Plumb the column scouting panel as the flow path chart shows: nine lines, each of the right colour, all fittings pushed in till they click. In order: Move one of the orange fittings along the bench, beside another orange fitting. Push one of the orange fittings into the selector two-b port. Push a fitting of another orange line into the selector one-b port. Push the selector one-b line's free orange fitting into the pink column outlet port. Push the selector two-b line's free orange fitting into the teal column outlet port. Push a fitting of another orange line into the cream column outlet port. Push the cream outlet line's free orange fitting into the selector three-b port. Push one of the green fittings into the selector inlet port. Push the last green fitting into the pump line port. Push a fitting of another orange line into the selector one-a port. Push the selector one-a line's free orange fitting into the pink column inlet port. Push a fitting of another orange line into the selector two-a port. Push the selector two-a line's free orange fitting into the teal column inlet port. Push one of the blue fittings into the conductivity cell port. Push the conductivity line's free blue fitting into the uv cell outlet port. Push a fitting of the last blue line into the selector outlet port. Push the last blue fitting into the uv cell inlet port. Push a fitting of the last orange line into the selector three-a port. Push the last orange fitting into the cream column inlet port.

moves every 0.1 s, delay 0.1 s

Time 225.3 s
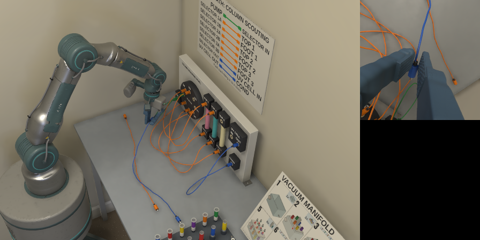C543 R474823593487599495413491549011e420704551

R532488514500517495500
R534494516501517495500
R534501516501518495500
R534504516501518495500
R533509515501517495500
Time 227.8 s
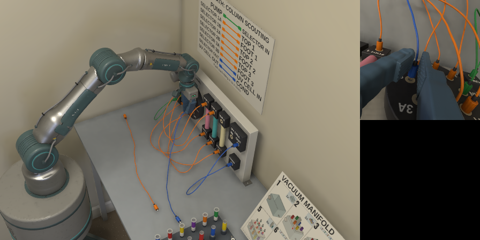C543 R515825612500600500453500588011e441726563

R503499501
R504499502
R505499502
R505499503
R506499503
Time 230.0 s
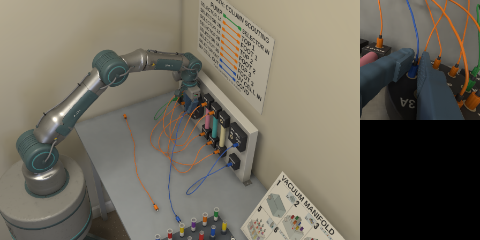C543 R517825613499600500453499588019e443729563

hold
R495496498500500499500
R490491496
R481485490500500499500
R474481482500501499511
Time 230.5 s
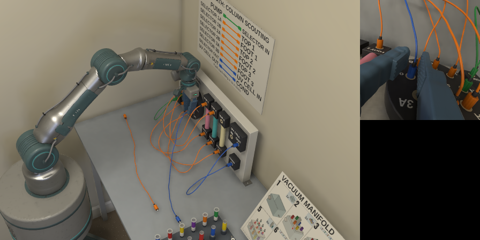C543 R515824613500600500453500588019e441726563

R473483472501506498500
R475488463501512498500
R479494457501516498500
R482497455502518498500
R485500454502519497500
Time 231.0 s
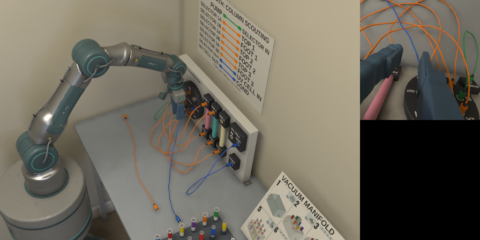C543 R503817597503600501467500594030e429709551

R486502454502519497500
R488505453502519497500
R492507453502519497500
R494510453503518497500
R496512454503518497500
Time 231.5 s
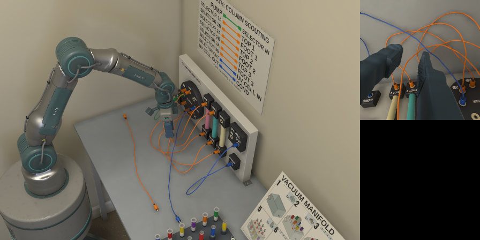C543 R496820572510599504502496600030e420700538

R497514454503519498500
R499515455504519498500
R500516455504519497500
R501516455504519497500
R502516456504518498500
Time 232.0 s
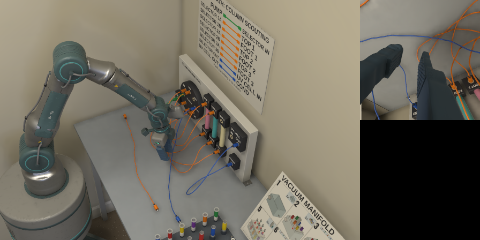C543 R496828548517598507536487592030e419698528

R503516455504518498500
R504516455504519498500
R504515455505519498500
R505515456505518498500
R506515456505518498500
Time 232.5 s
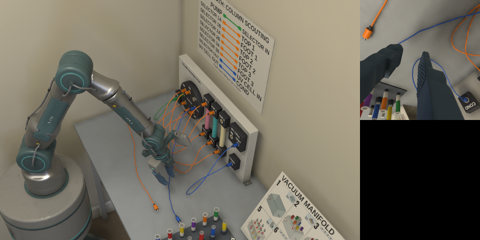C543 R498837524523597510565477573030e425700517

R507516456506518498500
R507516456506518498500
R507516461506517498500
R507517468505515498500
R505516479503510499500
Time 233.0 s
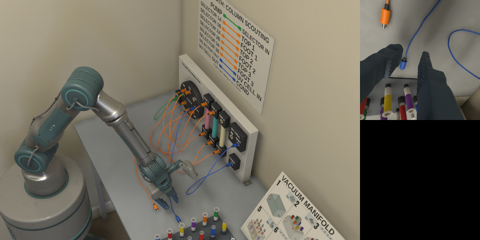C543 R503847499530594513585467542030e434707502

R502513490501505500500
R501507497
hold
hold
R498498500500500499500
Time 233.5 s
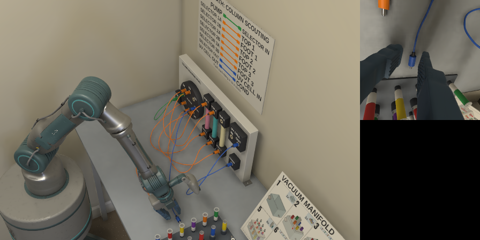C543 R504852495531594513587466535030e437710500

hold
R499499500
hold
hold
R498498501
R498498502
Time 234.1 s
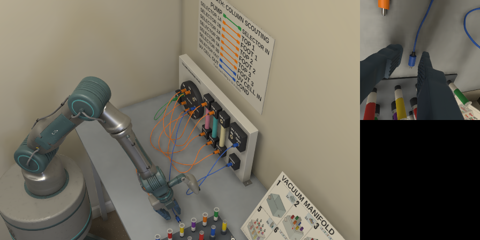C543 R504852495532594513587466535030e437710500

hold
hold
hold
R501505501500499500491
R503510502500498500500
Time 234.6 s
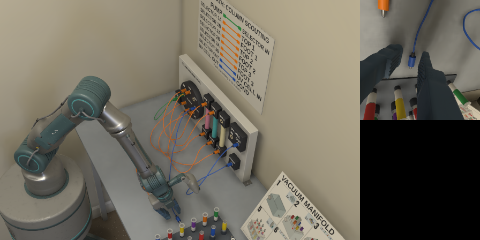C543 R504852495532594513587466535030e437710500

R504512502500498500500
R503511501500498500500
R501510501
R500509501500499499493
R500507501
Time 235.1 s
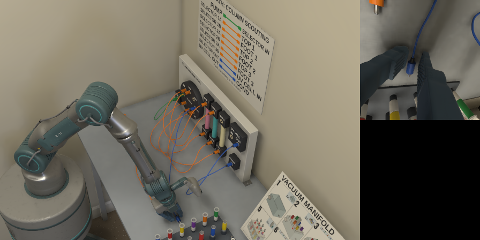C543 R506859496531594514586466538016e442715499

R499505500500500500500
hold
R499502500500500500495
hold
hold
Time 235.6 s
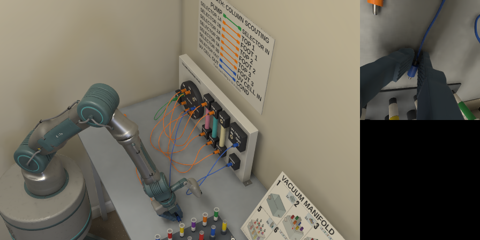C543 R506860496532594514586465538012e444716499

hold
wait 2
R500496502500500500490
R502489504
R506481509498496500500
R508477514496492500500
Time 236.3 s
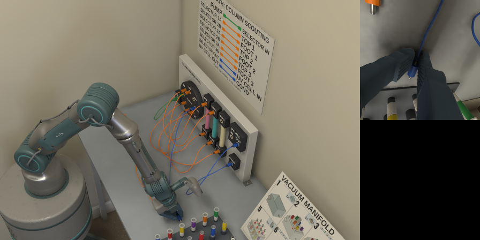C543 R507859496531594514586465538011e443715499

R510478517494487501500
R512480518494484501500
R512481518494483502500
R512480518494482501500
R511479518494482501500
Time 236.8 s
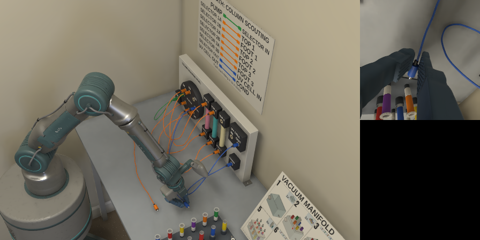C543 R513848505526596512574472561011e440711507

R510479517494482501500
R510478517494482502500
R510478517495481502500
R510477517495481502500
R509477517495482502500
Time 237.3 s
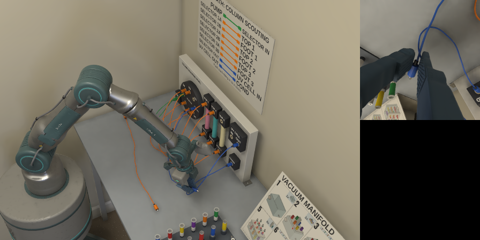C543 R520836515519598508547483587011e438709514

R509477517495482502500
R509477516496482502500
R510477516496481502500
R510477517496481502500
R509478517497482502500
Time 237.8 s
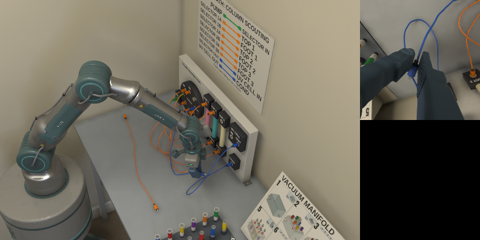C543 R526825524513599505515493599011e438709520

R509478517497482503500
R510478517497481503500
R511479517497481503500
R512480518497482503500
R513481518498482503500
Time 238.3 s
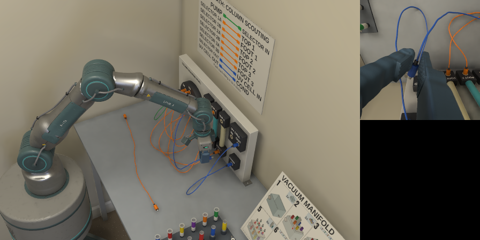C543 R531815532507600503483498599011e441711523

R515484519498482503500
R516487519498483503500
R519491518499489502500
R520494517500494501500
R516496513
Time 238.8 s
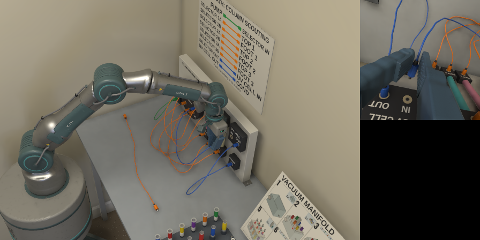C543 R542807543500600500454500589011e451722530

R511498509
R505498504
hold
hold
hold
